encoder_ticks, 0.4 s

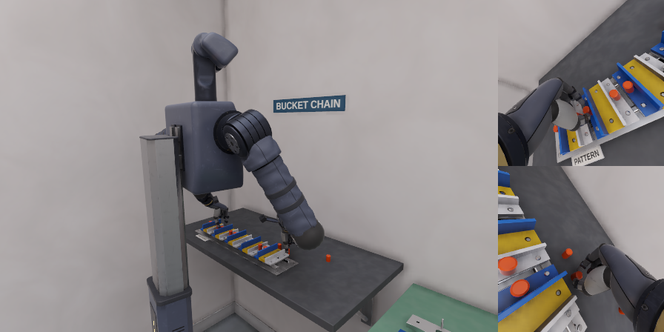R joints 26 17 -72 88 9 -48 33, 425 52 26, 2 2 -100, 75 66 3, 7, tips 15 30 124, 16 61 126, 6 43 74, -10 41 66, -21 39 60. L joints -38 78 -32 122 -27 -46 109, 261 377 71, 2 1 -100, -98 -19 -2, 12, tips 16 -28 125, 16 -65 126, 7 -45 63, -10 -42 56, -22 -42 51. Torso joints 915. Base. Camera -323 -890 617, 50 85 -18, 86 -51 -2
2339,2242,1233,3054,2155,1506,2427,7,15,30,124,16,61,126,6,43,74,-10,41,66,-21,39,60,1616,2936,1689,3440,1745,1528,3291,12,16,-28,125,16,-65,126,7,-45,63,-10,-42,56,-22,-42,51,915,0,0,2048

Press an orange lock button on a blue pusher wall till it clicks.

2339,2242,1233,3054,2155,1506,2428,0,17,46,119,18,45,119,6,43,71,-10,41,63,-20,39,57,1646,2945,1698,3436,1791,1540,3262,17,15,-25,124,15,-70,125,6,-44,73,-10,-40,62,-22,-40,57,915,0,0,2048
